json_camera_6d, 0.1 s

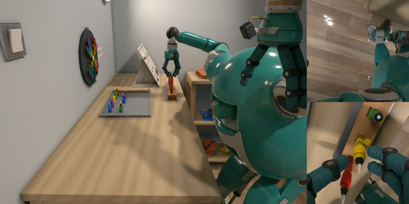R 107 -167 1306, -1 94 34, 89 -14 42, 23, tips 0 -20 145, 12 20 147, -12 20 147. L 237 -28 452, 0 94 35, -25 -34 91, 126, tips 0 75 145, 12 -74 147, -12 -74 147. Base. Camera 441, 0 -94 -35
{"right": {"position": [0.107, -0.167, 1.306], "rotation": [-0.448, -0.310, 0.838, 0.894, -0.145, 0.424], "gripper": 0.023, "thumb": [0.000, -0.020, 0.145], "index": [0.012, 0.020, 0.147], "middle": [-0.012, 0.020, 0.147]}, "left": {"position": [0.237, -0.028, 0.452], "rotation": [-0.969, 0.084, -0.232, -0.247, -0.340, 0.907], "gripper": 0.126, "thumb": [0.000, 0.075, 0.145], "index": [0.012, -0.074, 0.147], "middle": [-0.012, -0.074, 0.147]}, "base": [0.000, 0.000, 0.000]}

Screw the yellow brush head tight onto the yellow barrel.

{"right": {"position": [0.107, -0.167, 1.305], "rotation": [-0.805, -0.206, 0.556, 0.593, -0.271, 0.758], "gripper": 0.023, "thumb": [0.000, -0.020, 0.145], "index": [0.012, 0.021, 0.147], "middle": [-0.012, 0.020, 0.147]}, "left": {"position": [0.237, -0.028, 0.452], "rotation": [-0.969, 0.084, -0.233, -0.247, -0.341, 0.907], "gripper": 0.126, "thumb": [0.000, 0.075, 0.145], "index": [0.012, -0.074, 0.147], "middle": [-0.012, -0.074, 0.147]}, "base": [0.000, 0.000, 0.000]}
